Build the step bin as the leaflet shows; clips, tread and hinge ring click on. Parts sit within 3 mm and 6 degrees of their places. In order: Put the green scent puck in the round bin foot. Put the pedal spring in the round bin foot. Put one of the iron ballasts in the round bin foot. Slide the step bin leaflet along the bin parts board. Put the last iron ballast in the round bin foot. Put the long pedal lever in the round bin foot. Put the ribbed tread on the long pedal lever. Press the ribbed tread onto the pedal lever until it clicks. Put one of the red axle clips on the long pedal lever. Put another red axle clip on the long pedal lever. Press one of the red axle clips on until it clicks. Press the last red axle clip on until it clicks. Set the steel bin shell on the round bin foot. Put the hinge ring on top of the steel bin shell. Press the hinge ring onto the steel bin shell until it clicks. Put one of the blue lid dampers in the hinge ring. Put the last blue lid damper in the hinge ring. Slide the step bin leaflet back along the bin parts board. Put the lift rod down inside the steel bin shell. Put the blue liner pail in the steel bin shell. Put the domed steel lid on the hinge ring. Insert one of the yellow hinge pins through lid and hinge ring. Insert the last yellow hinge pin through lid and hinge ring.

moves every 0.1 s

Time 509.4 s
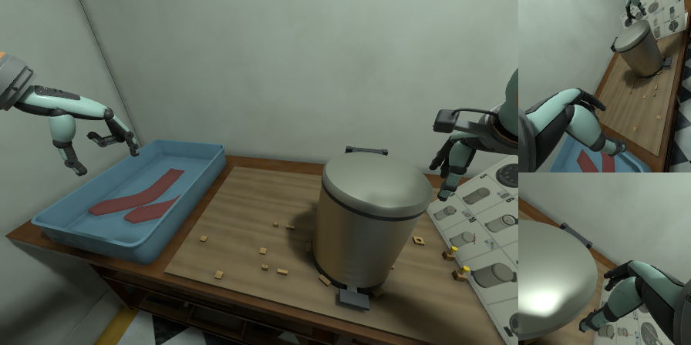C535 R575554316493600504551500586067t513495605i518586605m504563602e617522239 L438536315500600500428500430041t513497604i513424606m505463562e375519249

Rt500495499i502503499
Rt500496499m501512499
hold
R501499499t500501501i500498501m500498500
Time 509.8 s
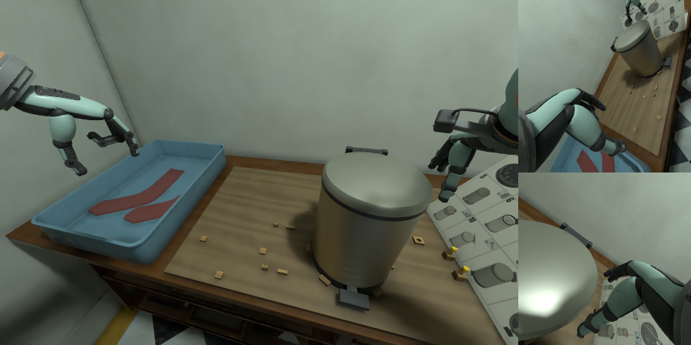C535 R575554316493600504551500586081t513490603i520589604m505588605e617522239 L438536315500600500428500430041t513497604i513424606m505463562e375519249

R508499500500502500500t500507501i500492501m500490500
R516501502499504499500t500511501i500488501m500487500
R525512504499505499500t500512501i500489500m500488500
R531524505499505499500i500490499m500488500
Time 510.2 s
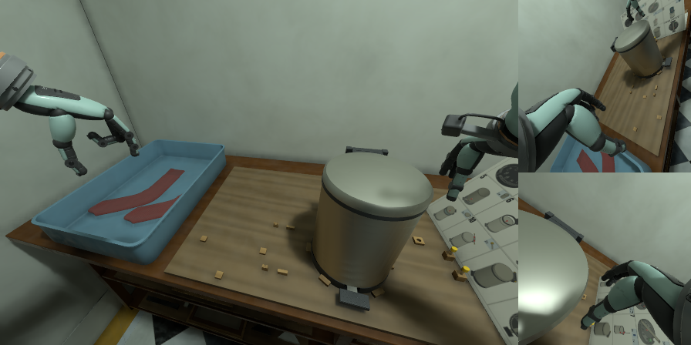C535 R583559318494600503556501583061t513501606i520576606m505574605e618523238 L438536315500600500428500430041t513497604i513424606m505463562e375519250

R535530506499505499500t500506499i500490499m500488500
R537530506500505499500t500504498i500488500m500488500
R536530506500504498500t500508499i500488500m500495500
R536531506499504498500t500511500i500495500m500495500
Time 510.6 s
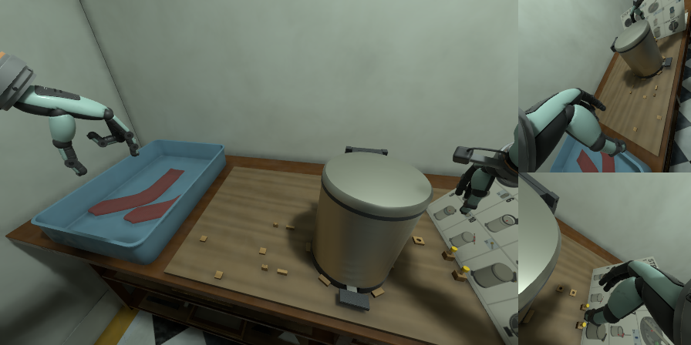C535 R599573321496600502561501579042t513508604i520562605m505562605e622531235 L438536315500600500428500430041t513497604i513424606m505463562e375519249

R534532506499505499500t500512500i500495500m500497500
R532534506500505499500t500501500i500499500m500498500
R527537505500504498500t500500499i500497500m500498500
R523540504500504498500t500502500
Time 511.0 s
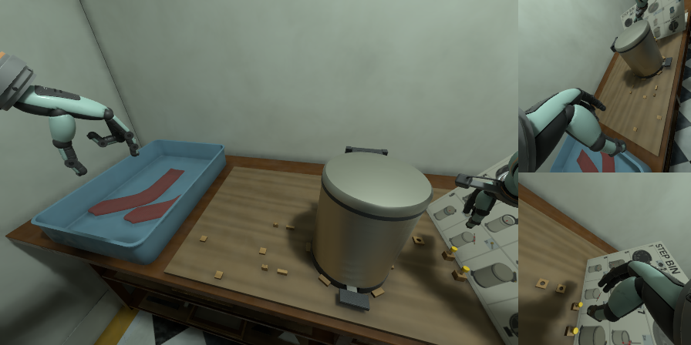C535 R613589324498600501567501574033t513514604i520560605m505559605e624538235 L438536315500600500428500430041t513497604i513424606m505463562e375519249

R518539502500505498500t500505500
R513537501500505499500
R508531501500503499500t500501500m500499500
R504522500500502499500t500501500i500499500
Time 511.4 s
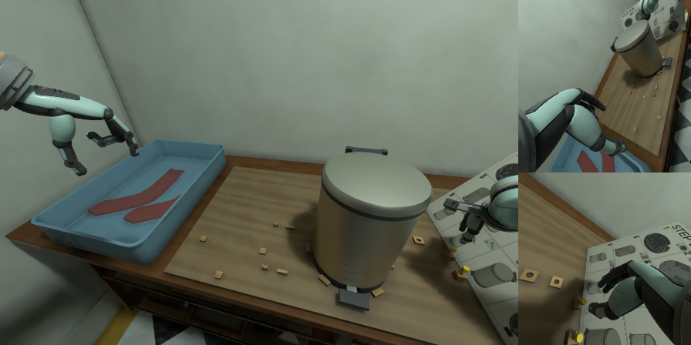C535 R618605325500600500571500570028t513518604i520559605m505558605e624546237 L438536315500600500428500430041t513497604i513424606m505463562e375519249

R501511499t499500500i500501500m501500500
R500503499t500503500i500499500m500499500
hold
Rt500502500i501500500m500501500
hold
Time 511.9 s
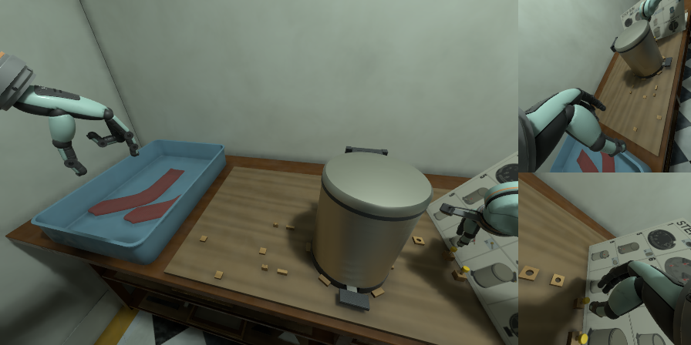C535 R618607325500600500572500570025t513520604i520558605m505558605e624547238 L438536315500600500428500430041t513497604i513424606m505463562e375519249

Ri500501500
hold
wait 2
R501506498
R501514499
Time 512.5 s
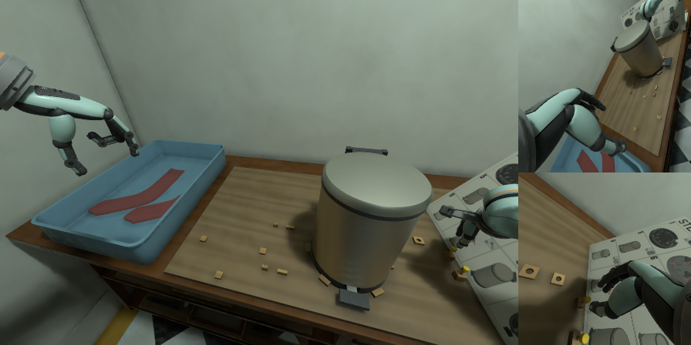C535 R619610325500600500572500570026t513520604i520559605m505559605e624548238 L438536315500600500428500430041t513497604i513424606m505463562e375519249

R501515499e498505505
R500514499
R500512499
R500510498
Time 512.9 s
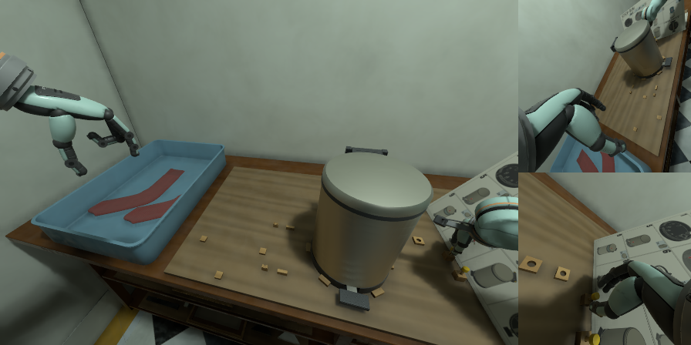C535 R619616325500600500572500570026t513520604i520559605m505559605e623550239 L438536315500600500428500430041t513497604i513424606m505463562e375519249

R500505499
hold
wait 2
Rt500505500i500496500m500495500
hold
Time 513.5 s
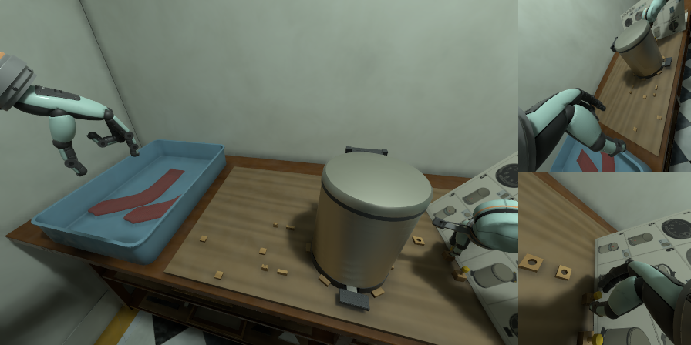C535 R619617325500600500572500570025t513521604i520558605m505558605e623551239 L438536315500600500428500430041t513497604i513424606m505463562e375519249

Rt500505500i500496500m500495500
Rt500504500i500496500m500495500
Rt500504500i500496500m500495500
Rt500504500i500496500m500495500
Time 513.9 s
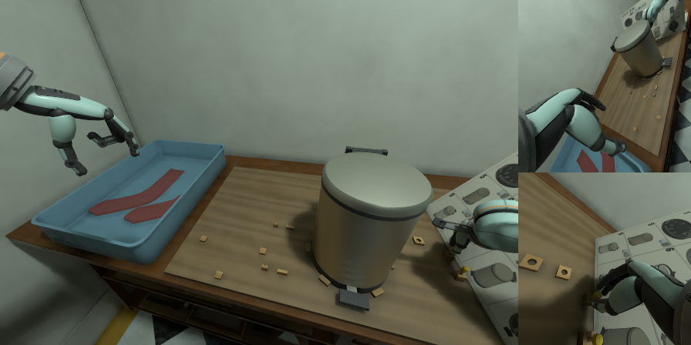C535 R619617325500600500572500570013t513527604i520553605m505552605e623551239 L438536315500600500428500430041t513497604i513424606m505463562e375519249

Rt500504500i500496500m500495500
Rt500504500i500496500m500495500
Rt500504500i500495500m500495500
Rt500501500i500499500m500499500
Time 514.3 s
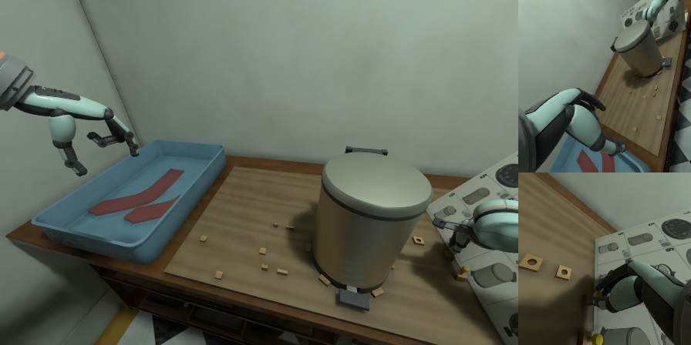C535 R619617325500600500572500570007t513529605i520550605m505547606e623551239 L438536315500600500428500430041t513497604i513424606m505463562e375519249

Rt500506498i500498499m500498498
Rt501510496i499497498m500497497
Rt501512496i499496498m499495497
Rt501510496i499495498
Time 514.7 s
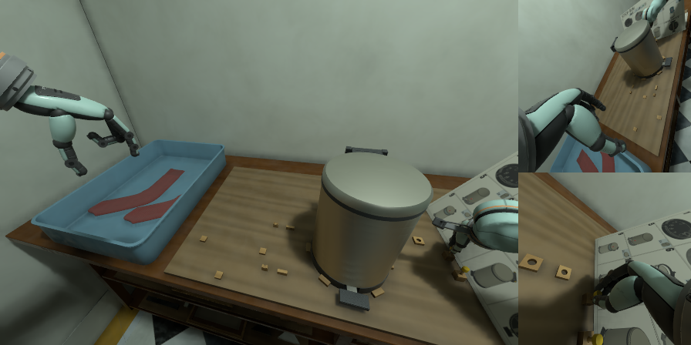C535 R619617325500600500572500570004t513531604i520549605m506546605e623551239 L438536315500600500428500430041t513497604i513424606m505463562e375519249

Ri499494498
Ri499493498
Rm500498499
Rt500505499i498494499m501500501
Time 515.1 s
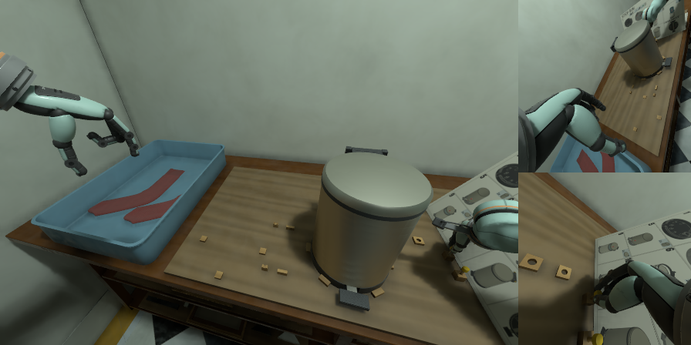C535 R619617325500600500572500570002t513532604i521550605m505544604e623551239 L438536315500600500428500430041t513497604i513424606m505463562e375519249

Ri498494498
R500493499
R500483499t500507498
R500476499501500502500
